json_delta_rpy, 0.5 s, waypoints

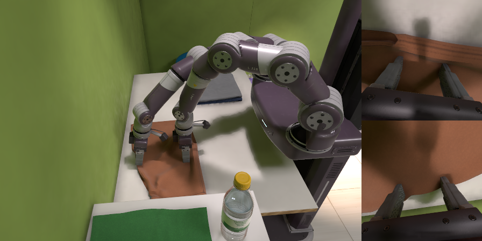R 622 7 19, 22 0 -97, 0 100 0, 70. L 432 11 19, 1 0 -100, 1 100 0, 70. Base. Camera 448 699 776, -1 -76 -65, -100 5 -5

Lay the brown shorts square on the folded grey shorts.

{"right": {"position": {"x": 0.1, "y": 0.0, "z": -1.1}}, "left": {"position": {"x": -7.6, "y": -0.4, "z": 0.0}, "rotation": {"roll": 0.0, "pitch": 0.1, "yaw": 0.0}}, "base": {"forward": -0.1, "left": 0.0, "turn_left": 0.0}}
